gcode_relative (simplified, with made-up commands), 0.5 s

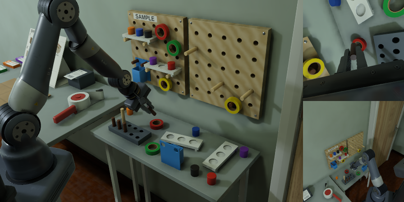R 461 -319 141, 43 -35 -83, -71 44 -56, 15. Camera -618 -588 793, 85 20 -48, 19 -98 -8

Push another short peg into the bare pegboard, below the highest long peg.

G91 G1 X12.0 Y-57.0 Z39.2 A-11.9 B-17.0 C1.6 S0.0
